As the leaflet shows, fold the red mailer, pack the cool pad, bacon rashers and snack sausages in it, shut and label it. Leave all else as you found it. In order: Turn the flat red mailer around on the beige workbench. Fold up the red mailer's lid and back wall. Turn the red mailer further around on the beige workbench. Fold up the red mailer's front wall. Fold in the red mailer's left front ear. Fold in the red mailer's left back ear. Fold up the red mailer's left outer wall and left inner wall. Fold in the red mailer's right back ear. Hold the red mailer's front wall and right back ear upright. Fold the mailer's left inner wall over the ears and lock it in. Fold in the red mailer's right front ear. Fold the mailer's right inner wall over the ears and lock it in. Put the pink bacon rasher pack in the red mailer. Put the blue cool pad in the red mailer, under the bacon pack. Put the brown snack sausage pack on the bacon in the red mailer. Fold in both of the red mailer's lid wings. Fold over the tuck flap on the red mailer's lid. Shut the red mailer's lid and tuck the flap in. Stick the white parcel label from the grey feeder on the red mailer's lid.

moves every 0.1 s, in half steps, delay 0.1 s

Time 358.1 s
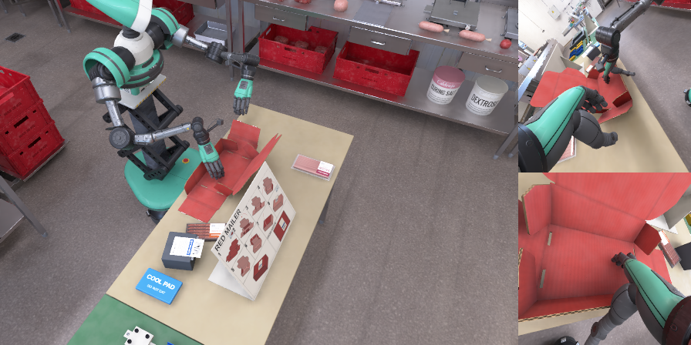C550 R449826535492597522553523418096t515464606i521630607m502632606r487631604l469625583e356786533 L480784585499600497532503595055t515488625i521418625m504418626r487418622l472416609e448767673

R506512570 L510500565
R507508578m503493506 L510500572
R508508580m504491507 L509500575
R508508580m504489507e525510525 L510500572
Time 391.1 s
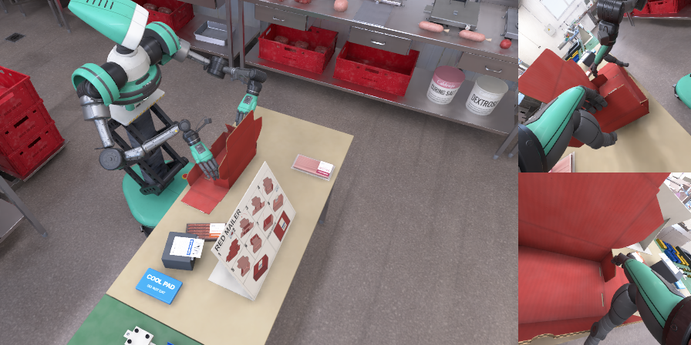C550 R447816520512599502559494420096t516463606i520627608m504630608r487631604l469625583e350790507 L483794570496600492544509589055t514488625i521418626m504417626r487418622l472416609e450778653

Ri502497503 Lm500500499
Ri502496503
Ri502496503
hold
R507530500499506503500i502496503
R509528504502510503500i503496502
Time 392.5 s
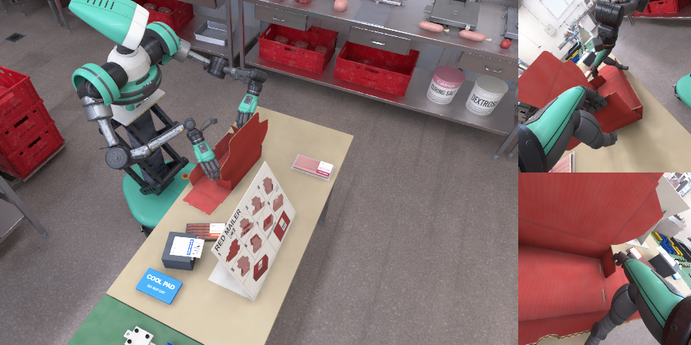C550 R450817521512599502550496414096t514463606i523632605m504631608r487631604l469625583e354792510 L484794570496600492544509589055t514488625i521418626m504418626r487418622l472416609e450778653

hold
R503518501504504507500i496490507e507498500 L507504496
R504512502511506510500t505503503i496489507 L514504492500504500500m501500500
R507512503514512510500 L520502487
R511512503511516507500m501499501 L523502488503504501500
R514516503509520506500i497487508 L521502489502504499500
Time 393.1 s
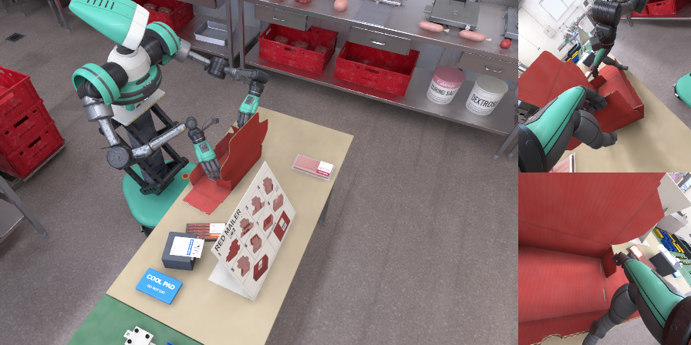C550 R451816522510599506546500411096t518465608i522632605m503631607r487631604l469625583e358791511 L486794568496600492546509588055t514488625i521418626m505418626r487418622l472416609e452776650

R518516503507522507500t500501500m502498501 L520502490500506500500m499500500
R518516503509522506500i496487508 L521502489500506500500
R517518501509520506500t500501500m503498501 L521504489
R514518500509516506500t500501500 L517504489502502499500
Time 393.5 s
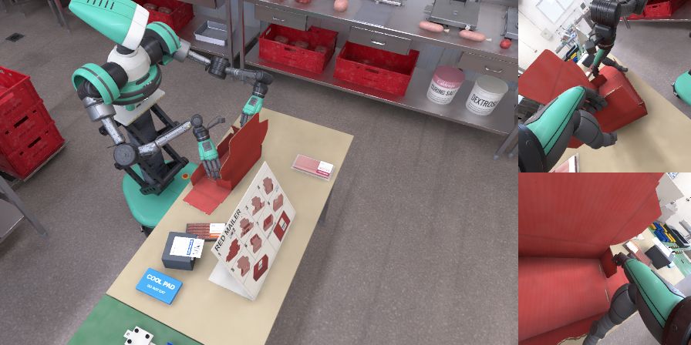C550 R454815522510599505533501406096t516465607i521630607m503631608r487631604l469625583e364791515 L490794567496600492550509586055t514488625i521418626m504418626r487418622l472416609e453773645

R512520500509514506500i498488507 Lm499499499
R509520499510510505500
Rt501500501m504499501
Lm500499500
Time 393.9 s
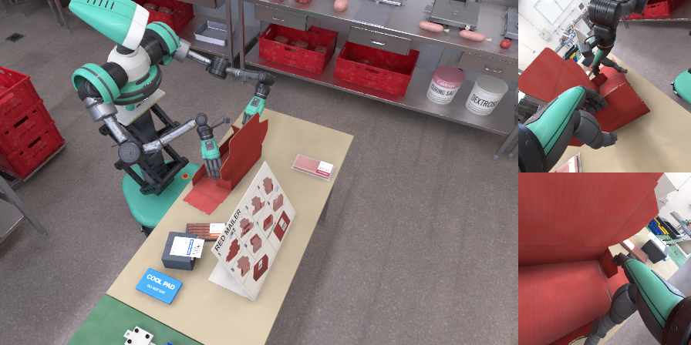C550 R456815522511599504525501403096t515465606i520629607m503631608r487631604l469625583e367790517 L491794566496600493550508586055t514488625i521418626m503418625r487418622l472416609e453772644

Ri499490506m504498501
Rt501500500
hold
Ri499490506 Lm501499501
Rt501500500m504498502
L502502496
Ri500491506
L501502497
hold
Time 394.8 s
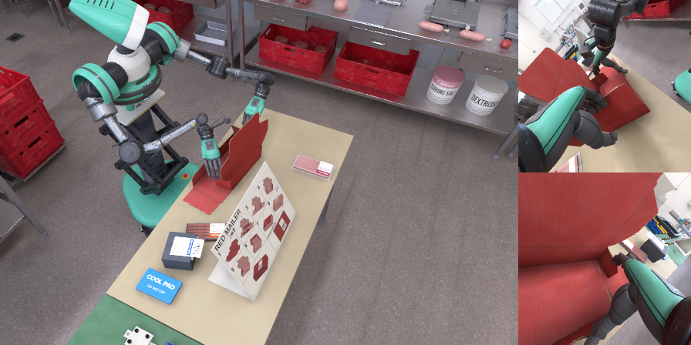C550 R456815522510599504525501403096t515464606i521629608m504631608r487631604l469625583e367790518 L491794566496600493550508586055t514488625i521418626m504418625r487418622l472416609e453772644

R502520499t501500500
hold
Ri499492506 L499504491
R502522499509498504500i499492505 L486508474504500500500
R502522499508498505500 L472514459510500496500
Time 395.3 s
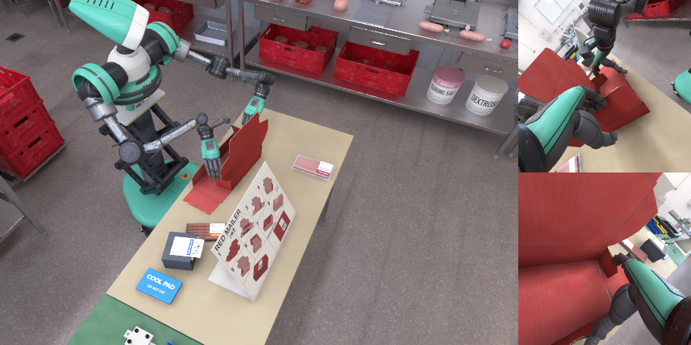C550 R456815523510599503525501403096t515464606i521629608m504631608r487631604l469625583e367790518 L491794565496600493550508586055t514488625i521418626m504418625r487418622l472416609e453772644

Rt501500500 L472520456510500494500
L478526462512500493500m499499500
L482538464516500492500m499498500
Ri499493504 L483552466520500490500
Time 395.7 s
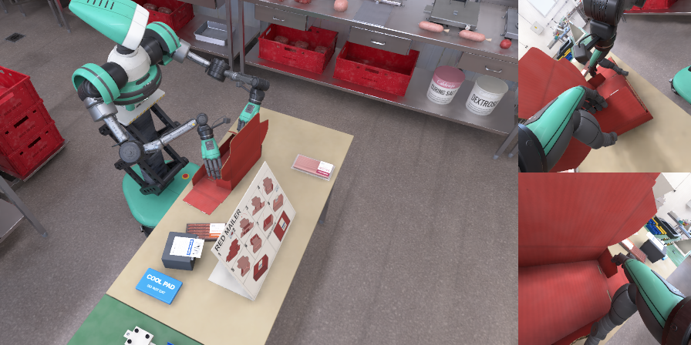C550 R456815523510599503525500403096t515463606i521629608m505631608r487631604l469625583e367790518 L485798558501600501550499587053t514488625i521421625m504419625r487418622l472416609e452773638

Rm502497502 L489562474517500489500i501497500m500499500e494502483
L497564488514500492500i501497500e496506493
Ri499493504 L505558504i501496500m501501500
L509550511
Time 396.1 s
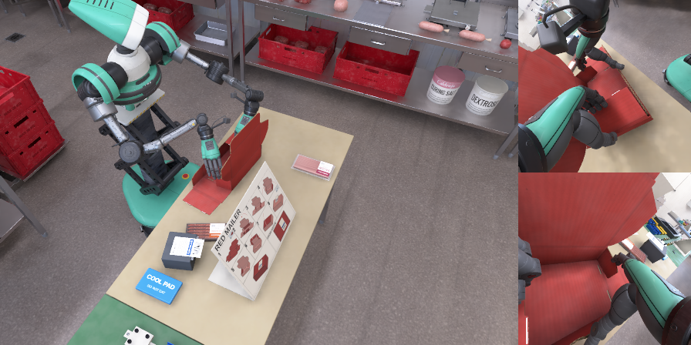C550 R456815522511599503525500403096t515463606i521629607m504631608r487631604l469625583e367790518 L483809554507599511550487586055t514488625i521418625m504417625r487418622l472416609e451774636

L510530508i499500500
Rt500501500
Li500502500
Li500501500
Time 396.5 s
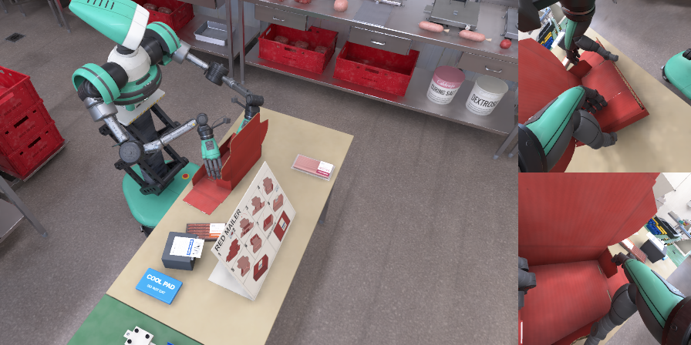C550 R456815522510599503525500403096t515463605i521629607m504631608r487631604l469625583e367790518 L484814556507599511550487586055t514488625i521418625m504418625r487418622l472416609e450776637

R502522499t500500501m502497502 Lm500501500
Ri499494505 L504508500500500500500t501497500i500503500m500504500r500504500l500502500
Ri499494505 L512528497492504498500t501495500i500505500m500505500r500505500l500504500
Ri499494504 L518548496481508496500i500505500r500505500l500504500
L522548498474506488500t500496500i500505500m499500500r500506500l500504500
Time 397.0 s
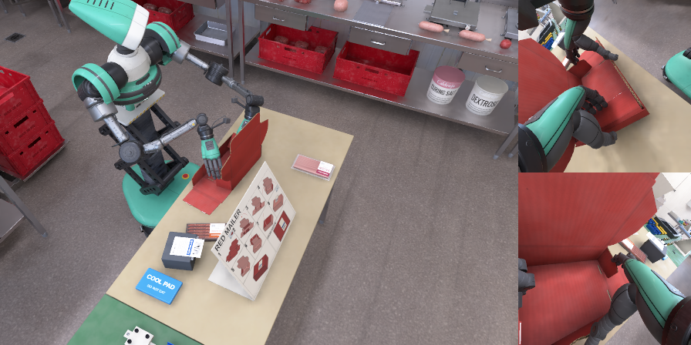C550 R456815522511599503525500403096t515463606i521630607m504631608r487631604l469625583e367790518 L485817555508599507551490585049t515485625i521421625m504421625r487422622l472419609e449778638

Rt500501500i499493504 L523536502470504479500t500496500i500499500r500506500l500504500
Rt500501499m502496502 L523524502468502468500t500496500i500499500m500498500r500506500l500504500
L522516501467502459500t500496500r500506500l500504500
L521508499470500455500t500496500r500501500l500504500
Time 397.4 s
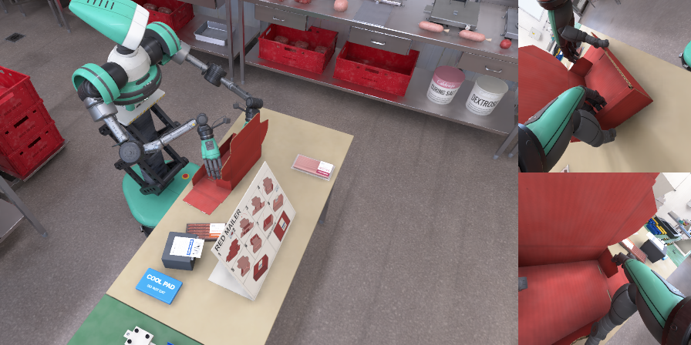C550 R456815522511599503525500403096t515463605i521630607m504631607r487631604l469625583e367790518 L489823555525596485553499585045t515481625i521420626m504420625r487428622l472424609e445786650

Rm501496503 L520504502471500454500t500496500l500504500
Rt501500500 L517502501473500458500t500496500l500504500
L514502500477500463500t500496500i500501500l500505500
L510502501482500471500t500496500i500501500l500505500
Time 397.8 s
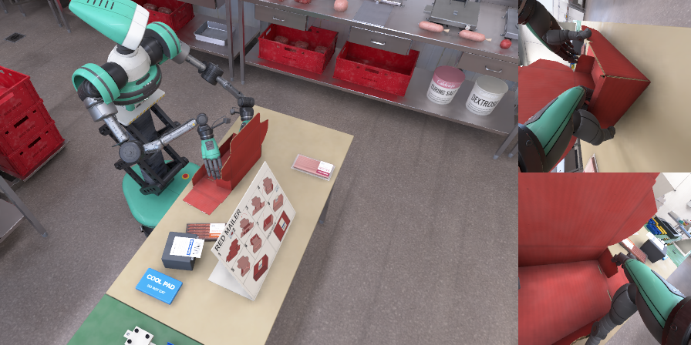C550 R456815523511599503525500403096t514463605i521630607m504631608r487631604l469625583e367790518 L493823554552579467553500585041t515476625i521419626m504420625r487428622l472429609e440791660

Rt501500500m502496503 L507502500488500481500t500496500i500501500l500505500
L506502499495500492500t500496500i500501500l500506500
Rt501500500 Lt499496500i499500500l500506500
Lt499496500l500506500
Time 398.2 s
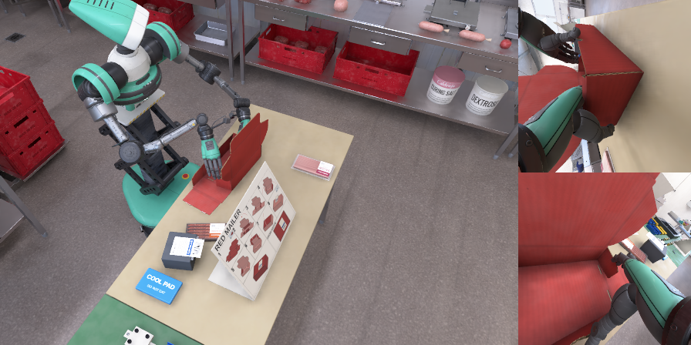C550 R456815522511599503525500403096t515463605i521630607m504631608r487631604l469625583e367790518 L494822554561569461554500584037t516471625i521418626m504420625r487428622l472436609e438792663

Lt500496500l500506500
Lt500496500i501500500l501506500
Lt500496500i501500500l501501499
Rm502495504 Lt500496500
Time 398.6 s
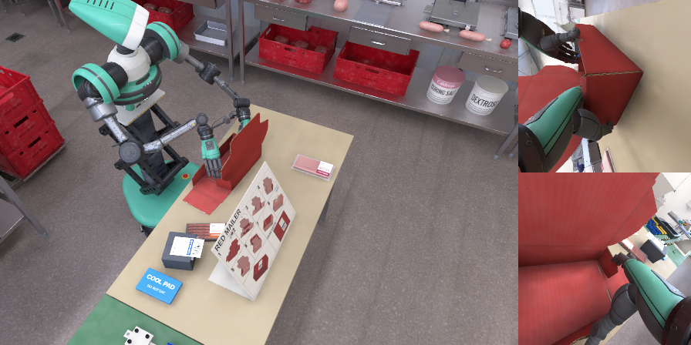C550 R456815522511599503525500403096t515463605i521630607m504631608r487631604l469625583e367790518 L494822554561569461554500584033t515466625i521416626m504420625r487428622l472441610e438792663

Ri500493504 Lt500496500i500499500
L502502499t500496500
L502498499t500496500
Lt501493497i500505500m500502500r500495499l500481500
